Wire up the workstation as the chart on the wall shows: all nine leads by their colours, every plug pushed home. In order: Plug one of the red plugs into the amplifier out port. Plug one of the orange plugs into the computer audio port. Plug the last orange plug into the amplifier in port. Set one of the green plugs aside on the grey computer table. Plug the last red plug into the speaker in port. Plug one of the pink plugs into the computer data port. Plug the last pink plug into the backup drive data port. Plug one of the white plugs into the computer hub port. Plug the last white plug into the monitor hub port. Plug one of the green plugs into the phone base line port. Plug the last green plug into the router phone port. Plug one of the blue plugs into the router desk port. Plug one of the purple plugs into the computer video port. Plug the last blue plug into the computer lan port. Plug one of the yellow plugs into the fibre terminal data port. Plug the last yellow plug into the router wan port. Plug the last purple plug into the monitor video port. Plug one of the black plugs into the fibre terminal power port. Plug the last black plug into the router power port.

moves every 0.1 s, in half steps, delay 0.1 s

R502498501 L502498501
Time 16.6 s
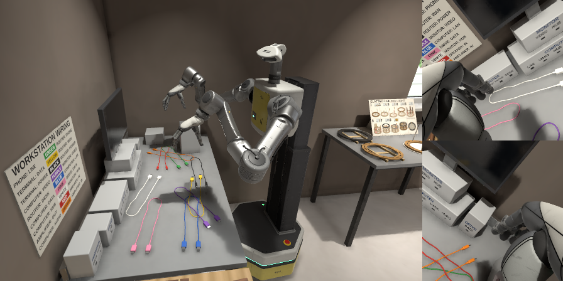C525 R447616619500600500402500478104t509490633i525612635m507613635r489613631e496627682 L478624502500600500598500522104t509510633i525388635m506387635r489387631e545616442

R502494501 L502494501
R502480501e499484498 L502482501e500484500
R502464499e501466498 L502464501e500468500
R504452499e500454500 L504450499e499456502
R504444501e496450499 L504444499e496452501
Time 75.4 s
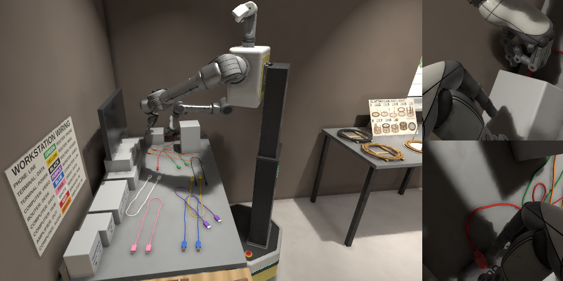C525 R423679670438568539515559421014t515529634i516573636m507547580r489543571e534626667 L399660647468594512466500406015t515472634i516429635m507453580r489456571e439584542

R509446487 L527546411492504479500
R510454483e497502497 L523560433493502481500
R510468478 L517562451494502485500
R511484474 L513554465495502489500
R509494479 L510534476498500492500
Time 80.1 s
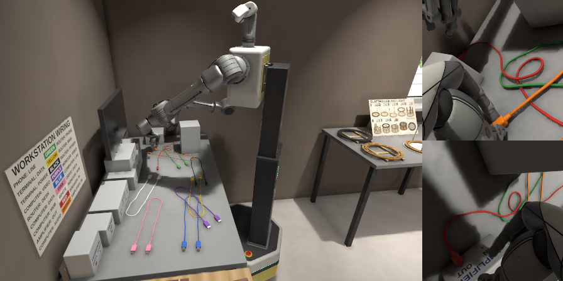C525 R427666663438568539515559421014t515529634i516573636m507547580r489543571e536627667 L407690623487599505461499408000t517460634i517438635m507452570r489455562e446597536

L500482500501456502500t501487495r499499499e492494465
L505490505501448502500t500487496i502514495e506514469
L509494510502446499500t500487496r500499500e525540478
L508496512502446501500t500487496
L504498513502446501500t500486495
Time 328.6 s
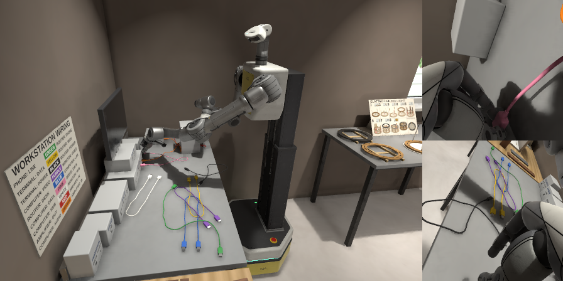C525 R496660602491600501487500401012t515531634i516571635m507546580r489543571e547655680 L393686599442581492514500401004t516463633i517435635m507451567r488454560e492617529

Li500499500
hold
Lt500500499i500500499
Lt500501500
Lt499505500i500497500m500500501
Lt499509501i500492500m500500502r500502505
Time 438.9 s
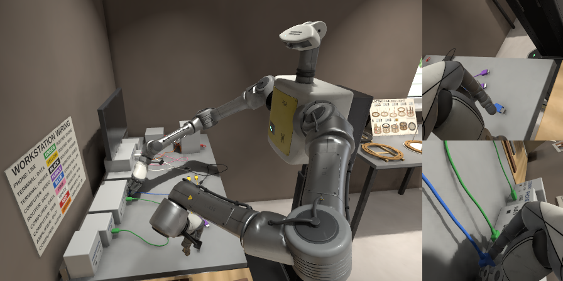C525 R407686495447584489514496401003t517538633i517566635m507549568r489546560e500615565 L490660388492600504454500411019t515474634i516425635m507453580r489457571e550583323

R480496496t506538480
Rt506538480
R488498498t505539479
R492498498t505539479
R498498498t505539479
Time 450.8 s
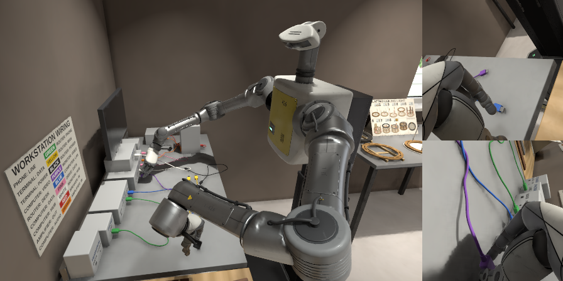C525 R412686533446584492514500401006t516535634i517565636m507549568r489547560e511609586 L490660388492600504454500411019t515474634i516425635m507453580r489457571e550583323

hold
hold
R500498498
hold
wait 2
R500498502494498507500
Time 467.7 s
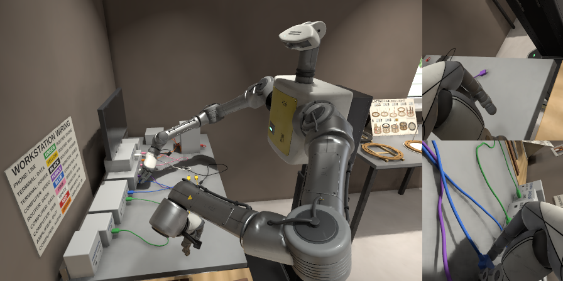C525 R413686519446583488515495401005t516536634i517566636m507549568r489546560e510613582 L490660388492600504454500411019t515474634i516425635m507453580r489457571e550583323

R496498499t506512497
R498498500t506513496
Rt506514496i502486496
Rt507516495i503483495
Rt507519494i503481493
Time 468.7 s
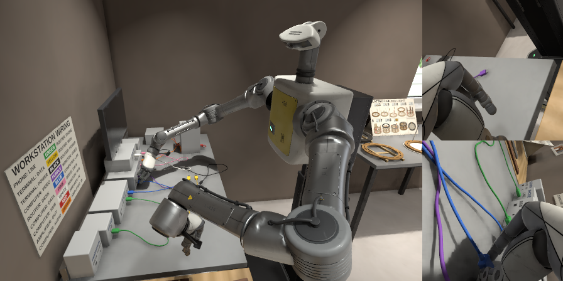C525 R412686519447584488515495401003t517538634i517566636m507549568r489546561e508613580 L490660389492600504454500411019t515474634i516425635m507453580r489457571e550583323

R486496497t509541478m500500499r500500499
R484498497
R482496496
R482496496
R482498496t505540479i510455474
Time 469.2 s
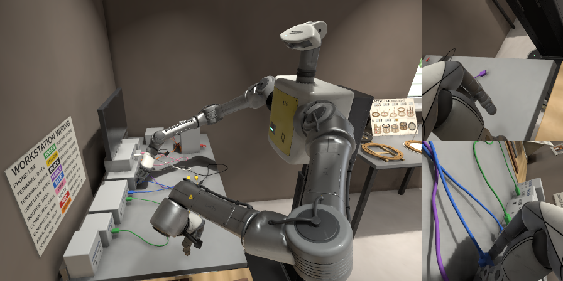C525 R410686519447584488515495401003t517539633i516566636m507549567r489546560e507613578 L490660389492600504454500411019t515474634i516425635m507453580r489457571e550583323

R485498495t505540479
R491498496t505540479
R496498497500500502500t505540479
R498498498t505540479
R500498498t506540479
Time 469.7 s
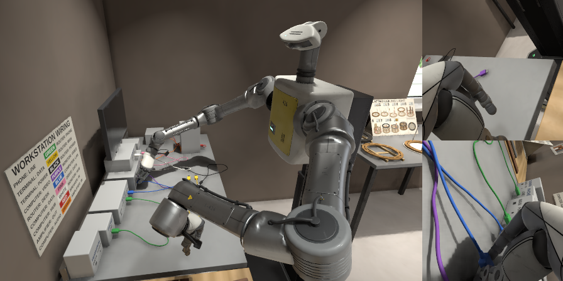C525 R410686519447584487515494401003t517538633i517566636m507549567r489546560e507613578 L490660389492600504454500411019t515474634i516425635m507453580r489457571e550583323

Rt506540479
Rt506540479
Rt506540479
Rt505540479
Rt505540479
Rt505540479
R496498497t505540479
R495498497t505540479
R490496498t505540479
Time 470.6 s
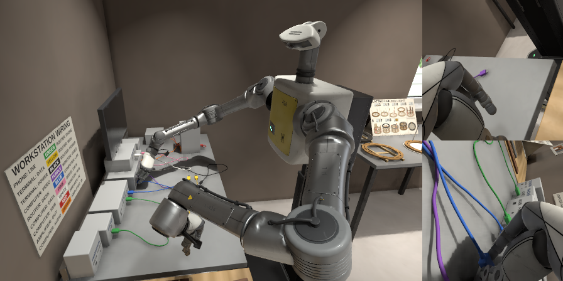C525 R411686519447584487515494401003t517538633i517566636m507549567r489546560e507613578 L490660389492600504454500411019t515474634i516425635m507453580r489457571e550583323

R486496497t505540479
R482498496t505540479
R480498496t505540479
R480498496t505540479
Rt505540479
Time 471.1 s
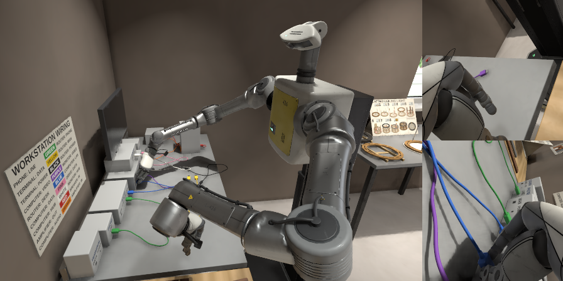C525 R409686519447584487515494401003t517538633i517566636m507549567r489546560e506613577 L490660389492600504454500411019t515474634i516425635m507453580r489457571e550583323

Rt505540479
R495496497t505540479
R500496498t505540479
R504498499t505541478
R504496499t505541478
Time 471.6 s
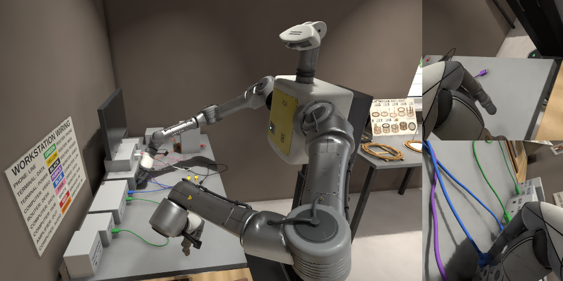C525 R409686519447584487515495401003t517538634i517566636m507549567r489546560e507613577 L490660389492600504454500411019t515474634i516425635m507453580r489457571e550583323

R504496499t505541478
Rt505541478e495496497
Rt505541478
Rt506541478
Rt504532486i507464483
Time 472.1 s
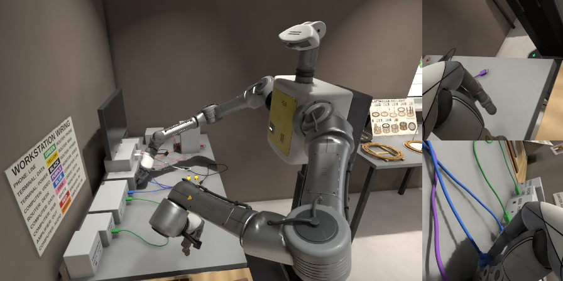C525 R410686519447584487515495401003t517538634i517566636m507549567r489546560e507613578 L490660388492600504454500411019t515474634i516425635m507453580r489457571e550583323

Rt501511496i502487496
Rt500499500i500501500
hold
Ri500501500
Rt500501500
Rt500499499i500502499
Rt499494499i499506499m500499503r500499503
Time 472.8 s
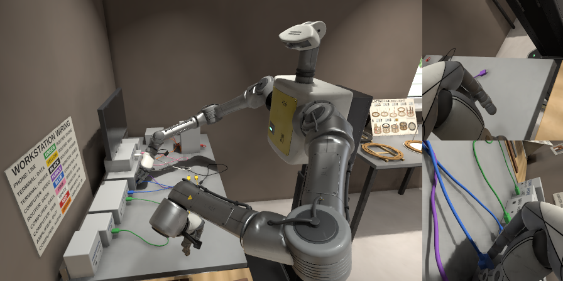C525 R410686519447584487515495401008t516535634i517569636m507549567r489546560e507612579 L490660388492600504454500411019t515474634i516425635m507453580r489457571e550583323

Rt498490500i499509499m500499505r500499506
Rt499492501i500506500m500499508r500499507
Ri500502500m500499507r500499506
Ri500499500m500501504r500499505
Rt500501500m500500502r500499504
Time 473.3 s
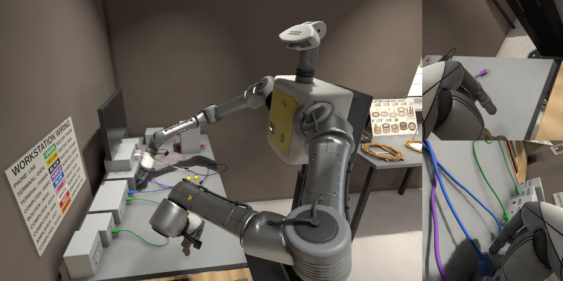C525 R410686519447584487515495401020t514525634i516576635m507547576r489544568e507612579 L490660388492600504454500411019t515474634i516425635m507453580r489457571e550583323

Rt500501500m499500502
R504494501m499500502
R512470500506500501500m500500502
R524444503510502502500m500500502
R547426510508502500500
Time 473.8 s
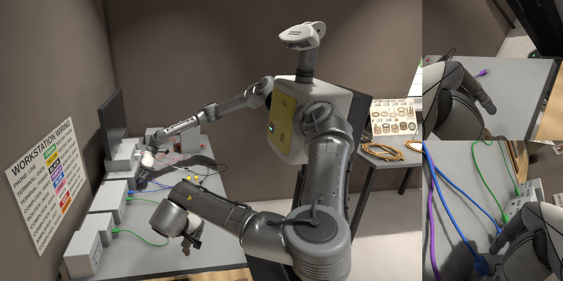C525 R411681519446584490514498401019t515526634i516576635m507547579r489544571e508611581 L490660388492600504454500411019t515474634i516425635m507453580r489457571e550583323

R572424519503504496500
R588430530501506496500
R594442538499506494500
R596452542499508494500e564446568
R597462544500510492500
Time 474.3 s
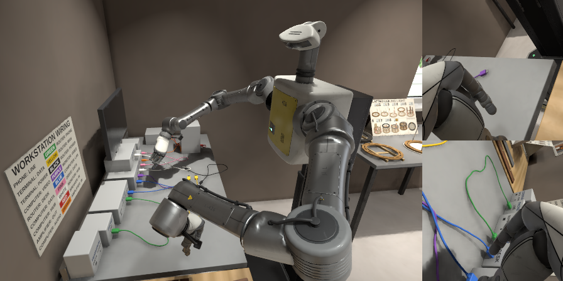C525 R432663526448586496509500400019t515526634i516576635m507547580r489544571e520597601 L490660389492600504454500411019t515474634i516425635m507453580r489457571e550583323

R601472547500510490500
R602478549500510490500
R594486548498508491500
R583492544498508491500
R566496536499506494500
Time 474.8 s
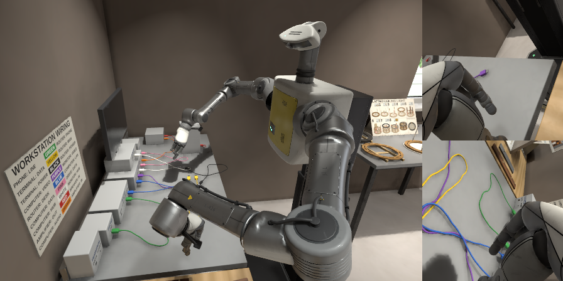C525 R459657539455589500500500400019t515526634i516576635m507547580r489544571e540581616 L490660389492600504454500411019t515474634i516425635m507453580r489457571e550583323

R550498527501504494500
R528500514
R509500504500502498500
hold
hold
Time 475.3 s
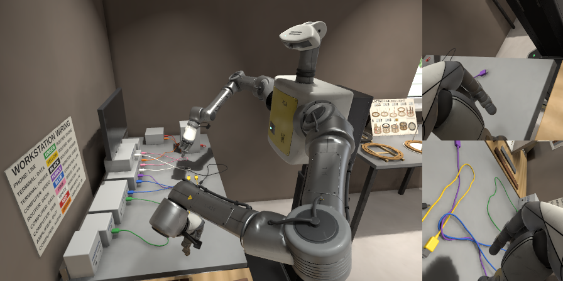C525 R467657544458591502497500400019t515526634i516576635m507547580r489544571e548573620 L490660389492600504454500411019t515474634i516425635m507453580r489457571e550583323

R502498498 B500499499
B500493489
B501482473
B501475462
B500475463
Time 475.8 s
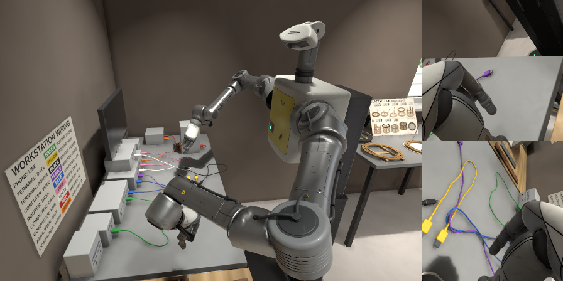C525 R471656555458591505491501400019t515526634i516576635m507547580r489544571e553573625 L485660398492600505450501414019t515474634i517425635m507453580r489457571e544583329

B500482474
hold
hold
hold
R500498498500500500500
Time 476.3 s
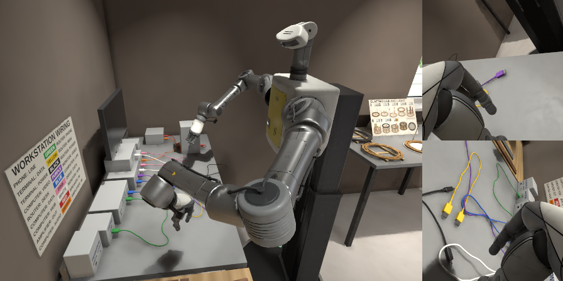C525 R475657570458591506485500401019t515526634i516576635m507547580r489544571e564573636 L480660412493600505444500417019t515474634i517425635m507453580r489457571e532583341

hold
hold
hold
hold
hold
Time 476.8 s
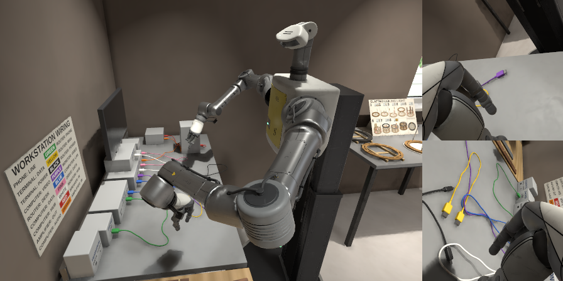C525 R475657571458591506485500401019t515526634i516576635m507547580r489544571e564573636 L480660413493600505444500417019t515474634i516425635m507453580r489457571e532583341

L504500528502504502500
L504498565504508504500
L506498593503514506500
L509498609505518508500
L510498615507520509500e447534552
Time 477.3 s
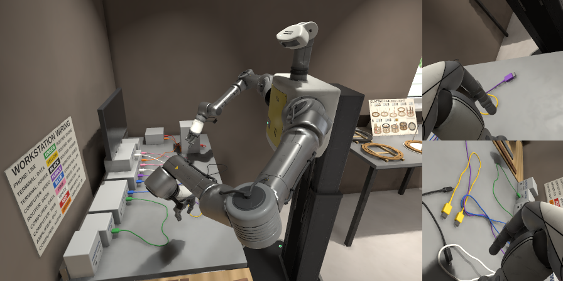C525 R475657570458591506485500401019t515526634i516576635m507547580r489544571e564573636 L480660428490599508438500422019t515474634i517425635m507453580r489457571e527587345

L508498615509520509500e445532557
L508498615511522511500e446534564
L508498615513526511500
L508498615513526511500
L508498615513526509500
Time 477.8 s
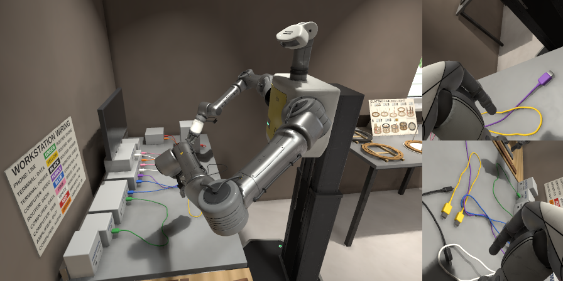C525 R475657570458591506485500401019t515526634i516576635m507547580r489544571e564573636 L482660461484597520422500437019t515474634i517425635m507453580r489457571e512597362

L508498613513526509500
L508498613515526509500
L508500611515526507500
L508500613515526507500e465518597
L506502613515524507500e469514600
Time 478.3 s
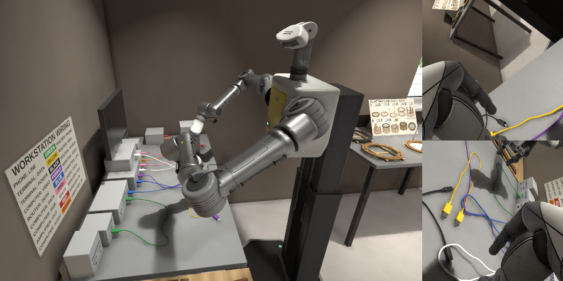C525 R475657570458591506485500401019t515526634i516576635m507547580r489544571e564573636 L483660497485592537408501461019t515474634i517425635m507453580r489457571e499606391

L504508613513522507500
L505522609514522505500
L505538603514520503500
L505552585512518503500
L504560565510514505500
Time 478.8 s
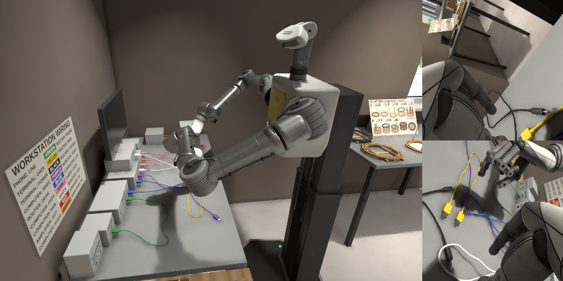C525 R475657570458591506485500401019t515526634i516576635m507547580r489544571e564573636 L484666524490586549402501479019t515474634i517425635m507453580r489457571e496611415

L504556547508510505500
L503544530506506503500
L503524514
hold
hold
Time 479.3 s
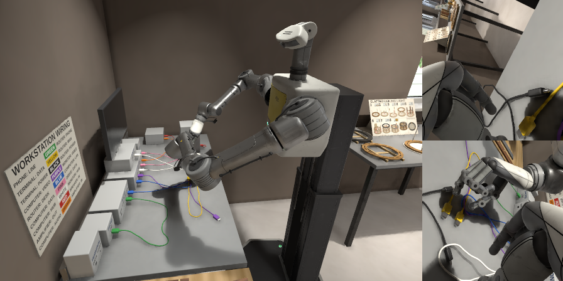C525 R475657570458591506485500401019t515526634i516576635m507547580r489544571e564573636 L485678535493584554401500486019t515474634i517425635m507453580r489457571e499617430

hold
hold
hold
L500498496
hold
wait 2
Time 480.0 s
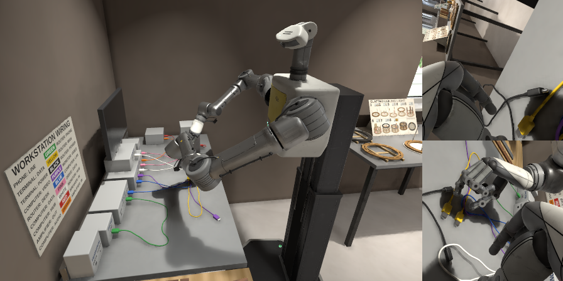C525 R475657570458591506485500401019t515526634i516576635m507547580r489544571e564573636 L484678534492584554401500486019t515474634i517425635m507453580r489457571e499617430

L504524502
L504550504500498500500e512514525
L504552502
L502542500
L502532498
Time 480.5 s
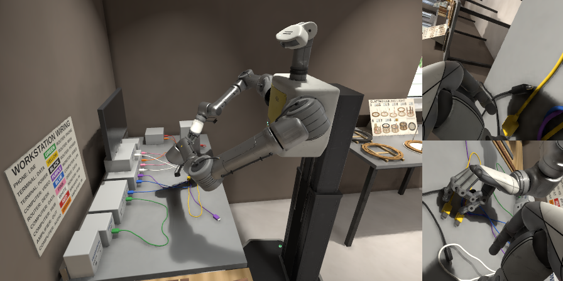C525 R475657570458591506485500401019t515526634i516576635m507547580r489544571e564573636 L485687535492584554401500485019t515474634i517425635m507453580r489457571e501619433

L502520498
L504510498
hold
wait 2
Lt501497500i500503500
Lt501495500i500504500
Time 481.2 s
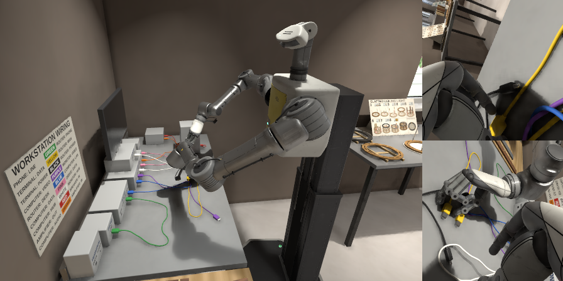C525 R475657570458591506485500401019t515526634i516576635m507547580r489544571e564573636 L485691535492584554401500485018t515473634i516425635m507453580r489457571e503621435

hold
Lt501496500i500505500
Lt500497500i500505500
Lt500497500i500505500
Lt501497500i501506500
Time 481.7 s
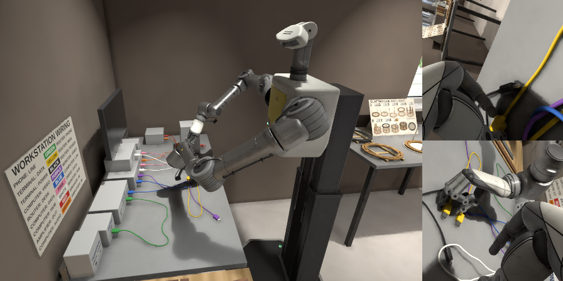C525 R475657570458591506485500401019t515526634i516576635m507547580r489544571e564573636 L485691535492584554401500485010t516467634i516430636m507453580r489457571e503621435

Lt501497500i501506500
Lt501497500i501507499
Lt499500500i501504499
L500500498t501491497i502512496m500500498r500500499
Lt502481493i504521492m500500496r500500497
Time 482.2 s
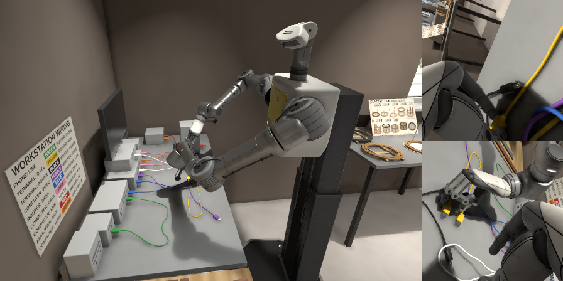C525 R475657570458591506485500401019t515526634i516576635m507547580r489544571e564573636 L485691535492584554401500485007t516466634i517433636m507453580r489457571e503621435

Lt503475490i505526489
Lt502476491m500500497r500500497
Lt502480493i504522492m500500497r500500497
Lt502478492i504524491m500500497r500500497
Lt502477491i504525490m500500497r500500497
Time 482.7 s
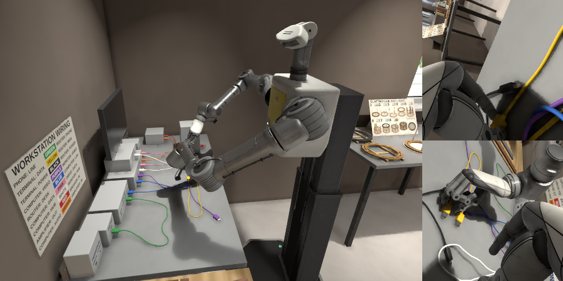C525 R475657570458591506485500401019t515526634i516576635m507547580r489544571e564573636 L485691535492584554401500485004t516464634i517435635m507452575r489457566e503621435

Lt502476491m500500497r500499497
Lt502476491m500500497r500499497
L501484492t502477491m500500497
L502456480t502476491m500500497r500499498
L501430462t501483494i503518493m500499497
L499416438t501486496i502515495r500499499e475468422
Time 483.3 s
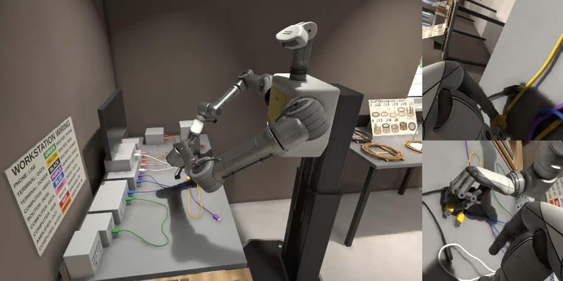C525 R475657570458591506485500401019t515526634i516576635m507547580r489544571e564573636 L485687533492584554401500485004t516464634i517435636m507452570r489455562e502620431

L499418418500498500500t502484495i503518494r500498499e480468404
L499434402500494498500t502481493i504520492e493474393
L498448389500490498500t502478492i504522491
L498458385500488498500t503476491i504524490
L498466381500488498500t502476491
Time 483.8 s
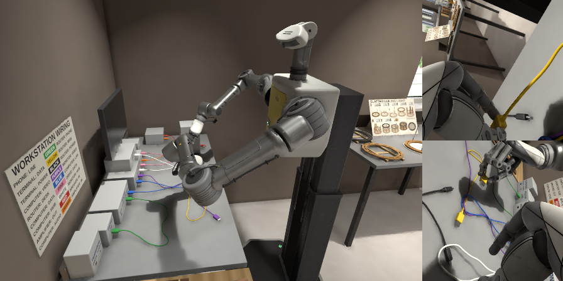C525 R475657570458591506485500401019t515526634i516576635m507547580r489544571e564573636 L484669510488584553402499480005t516464634i518435636m507451568r489453560e499613403

L498470381502486498500t503476491
L496472381502484498500t503477491i495524489e540472391
L496472379500484498500
L498472379500484498500
L498470381500482498500t505476491i504523491
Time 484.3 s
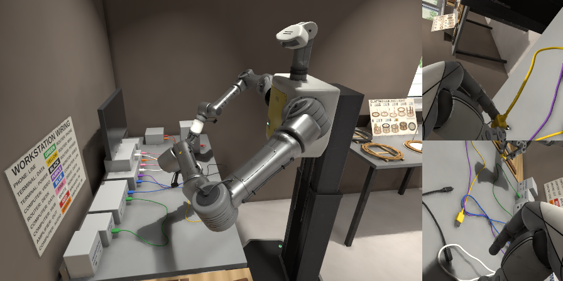C525 R475657570458591506485500401019t515526634i516576635m507547580r489544571e564573636 L482660478481584552406500466005t516464634i517435635m507451568r489453560e509607372

L498468383500482500500
L498464383498484500500e559448419
L498462383500484498500e559442427
L496460383500482498500
L496458385500482500500
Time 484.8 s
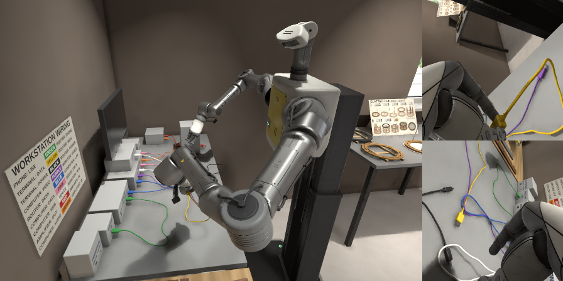C525 R475657570458591506485500401019t515526634i516576635m507547580r489544571e564573636 L482651447473584548413500451005t516464634i517435636m507451568r489453560e527594348

L498458385500482500500
L498458385500482500500
L498458387500482498500e562434461
L498458387500480498500
L496458387500478500500
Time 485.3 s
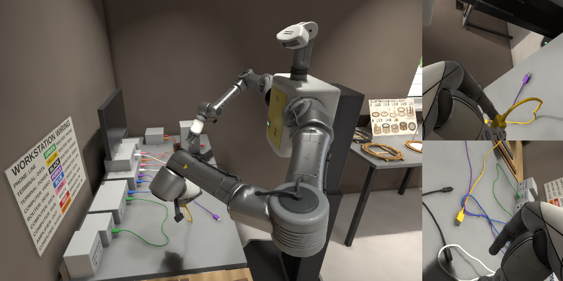C525 R475657570458591506485500401019t515526634i516576635m507547580r489544571e564573636 L480639412465584542424500435005t516464634i517435636m507451568r489453560e550573332

L498458387500478500500
L500456388498480500500
L500456390498480500500e545438492
L498456389500478498500
L498454389500476498500
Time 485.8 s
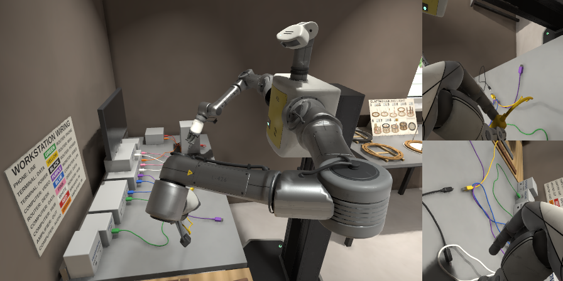C525 R475657570458591506485500401019t515526634i516576635m507547580r489544571e564573636 L479628384457584534437500422005t516464634i517435636m507451568r489453560e562559328

L498454389500476500500
L499456396498478500500
L500460406498480500500
L499466422500482500500
L499474440500484500500
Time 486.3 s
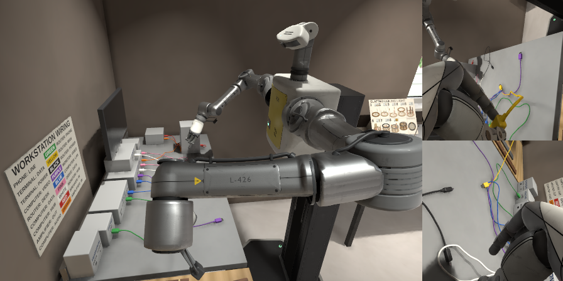C525 R475657570458591506485500401019t515526634i516576635m507547580r489544571e564573636 L478616355451584525455500411005t516464634i517435636m507451568r489453560e570548328

L501482460498490500500
L502490482498496500500
Lt505479493i504521492
Lt504487496i502514496
Lt504490497i502511497
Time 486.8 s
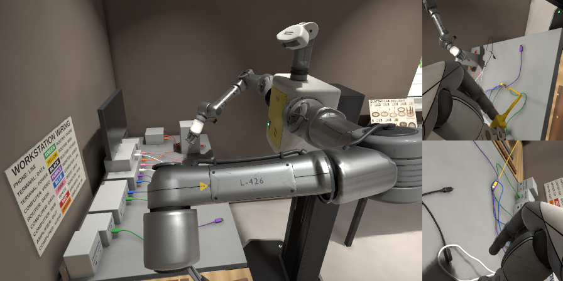C525 R475657570458591506485500401019t515526634i516576635m507547580r489544571e563573636 L478613345450584521462500407005t516464634i517435636m507451568r489453560e571546329

Lt504490497i501511496
Lt504490497i502512496
L504498504t504490497
Lt504490497
Lt504490497
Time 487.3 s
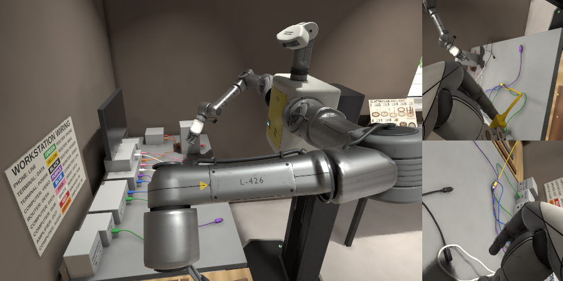C525 R475657570458591506485500401019t515526634i516576635m507547580r489544571e563573636 L478613346450584521462500407005t516464634i517434636m507451568r489453560e572546329

Lt504490497
Lt504490497
L502496500t504490497
L502488502500500498500t504490497
L502476502498498496500t504490497
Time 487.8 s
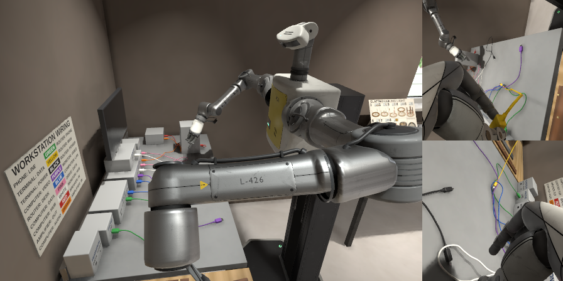C525 R475657570458591506485500401019t515526634i516576635m507547580r489544571e563573636 L478613346450584521462500407005t516464634i517434636m507451568r489453560e572546329

L502466502497498494500t504490497
L504460502497498494500t504490497
L502458502497496494500t504490497
L502456500497496492500t504490497
L502456500499496492500t504490497
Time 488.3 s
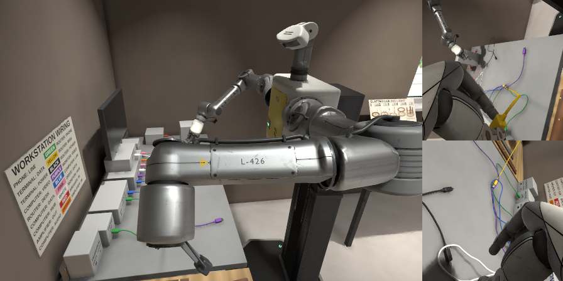C525 R475657570458591506485500401019t515526634i516576635m507547580r489544571e563573636 L478603346454587517465500406005t516464634i517434636m507451568r489453560e572543329

L502458502499496494500t504490497
L502458502497498494500t504490497
L502458502497498492500t504490497
L502458502497496492500t504490497
L502458502497496492500t504490497
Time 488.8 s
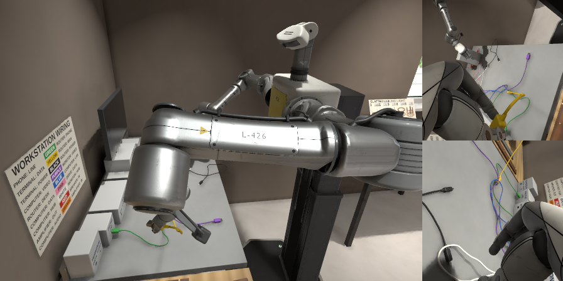C525 R475657570458591506485500401019t515526634i516576635m507547580r489544571e563573636 L478593346460590514468500405005t516464634i517434636m507451568r489453560e571542330

L502460502499498494500t504490497
L502466502499498494500t504490497e486500501
L502474500t504490497
L502480502498498496500t504490497
L502488502t504490497
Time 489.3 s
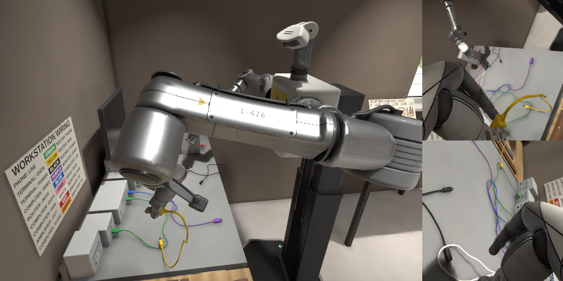C525 R475657570458591506485500401019t515526634i516576635m507547580r489544571e563573636 L478583346465593511470500405005t516464634i517434636m507451568r489453560e569541330

Lt504490497
Lt504490497
L504498500t504490497
Lt504490497
Lt504490497
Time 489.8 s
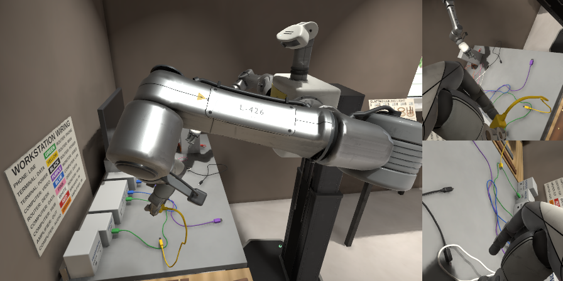C525 R475657570458591506485500401019t515526634i516576635m507547580r489544571e563573636 L478582346466593510471500404005t516464634i517434636m507451568r489453560e568541330

Lt504490497
Lt504490497
Lt504490497
Lt504490497
Lt504490497
